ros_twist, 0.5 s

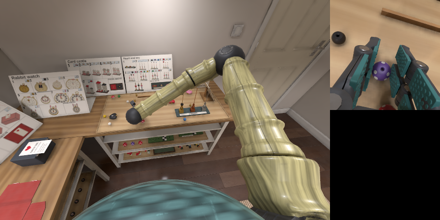R 725 96 45, 74 1 -67, 1 -100 -1, 26. Base. Head -7 45. Camera 131 -10 651, 70 -9 -71, -12 -99 0

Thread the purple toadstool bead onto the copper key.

twist: {linear: {x: -0.022, y: -0.073, z: 0.162}, angular: {x: 0.00, y: 0.00, z: 0.00}}
gripper: {position: 0.020}
cmd_vel: {linear: {x: 0.000, y: 0.000}, angular: {z: 0.000}}
head: {pan: 0.00, tilt: 0.00}
